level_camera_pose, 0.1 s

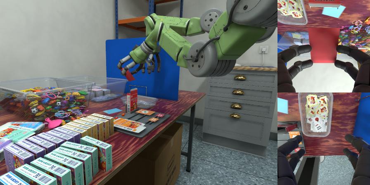R 71 67 948, 0 100 0, 52 0 85, 93, tips 18 -55 147, 18 55 147, -18 55 147, -18 -55 147. L -65 67 832, -62 69 38, -53 0 -85, 48, tips 18 32 132, 18 -32 131, -18 -31 131, -18 32 132. Base. Camera 269, 0 20 98, 100 -1 0
R518517487500600500552500585093t500500500i500500500m500500500r500500500 L484517458438569538447500415048t500500500i500500500m500500500r500500500 B500500500

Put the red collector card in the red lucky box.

R518517487500600500552500585094i500501500m500501500 L487517456423543547448498415033t500497500i500506498m500506499r500493497
